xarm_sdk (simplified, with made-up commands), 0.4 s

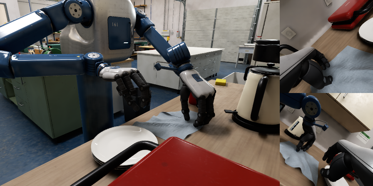R 593 -296 94, 59 0 -81, 81 1 59, 31, tips 21 40 177, 34 92 178, 9 93 178, -14 58 94, -30 56 85. L 739 -141 22, 1 0 -100, -96 27 -1, 35, tips 21 -38 177, 34 -94 177, 9 -94 177, -14 -57 94, -30 -55 84. Camera 989 -747 344, -62 71 -32, 75 66 0
right.set_servo_cartesian([592.9, -296.2, 94.4, 144.2, 0.4, 90.7])
right.set_gripper_position(192)
right.move_thumb(21.0, 40.4, 176.8)
right.move_index(33.8, 92.3, 178.4)
right.move_middle(8.8, 92.6, 178.2)
right.move_ring(-14.2, 57.6, 93.8)
right.move_little(-30.5, 55.6, 84.5)
left.set_servo_cartesian([739.4, -141.4, 21.6, -179.5, 0.2, -105.9])
left.set_gripper_position(216)
left.move_thumb(21.0, -38.1, 176.8)
left.move_index(33.5, -93.5, 177.5)
left.move_middle(8.5, -94.4, 177.4)
left.move_ring(-14.0, -56.8, 93.7)
left.move_little(-30.0, -55.2, 84.3)

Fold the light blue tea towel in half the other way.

right.set_servo_cartesian([621.1, -295.9, 95.6, 155.5, 0.0, 104.3])
right.move_thumb(21.3, 40.2, 176.5)
right.move_middle(8.6, 93.0, 178.4)
right.move_little(-29.6, 55.6, 84.1)
left.set_servo_cartesian([739.2, -140.4, 16.6, -179.4, 0.3, -105.9])
left.set_gripper_position(218)
left.move_thumb(22.0, -38.3, 176.7)
left.move_index(33.5, -94.5, 177.5)
left.move_middle(8.6, -94.5, 177.3)
left.move_ring(-14.2, -56.6, 94.1)
left.move_little(-29.8, -55.6, 83.8)
